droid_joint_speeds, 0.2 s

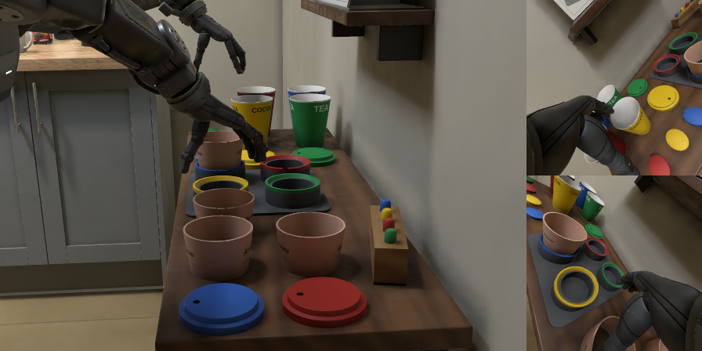R joints 111 51 -125 124 -125 44 -117, 479 -134 93, 0 1 -100, 89 46 0, 81, tips 13 -21 98, 18 99 98, 3 100 100, -10 101 96, -24 98 78. L joints 41 77 -30 118 74 -70 20, 484 333 172, 0 0 -100, -97 26 0, 81, tips 13 10 103, 18 -89 104, 3 -90 105, -11 -90 102, -24 -88 86. Torso joints 661. Base. Camera 472 -1075 370, 7 95 -30, 100 -8 -1

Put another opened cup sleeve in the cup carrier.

[-0.20, 0.47, 0.16, -0.02, 0.14, -0.05, -0.68, 0.00, 0.000, 0.000, 0.000, 0.000, 0.000, 0.000, 0.000, 0.000, 0.000, 0.000, 0.000, 0.000, 0.000, 0.000, 0.000, -0.02, 0.01, 0.00, -0.01, 0.00, 0.02, 0.00, 0.00, 0.000, 0.000, 0.000, 0.000, 0.000, 0.000, 0.000, 0.000, 0.000, 0.000, 0.000, 0.000, 0.000, 0.000, 0.000, 0.005, 0.000, 0.000, 0.00]
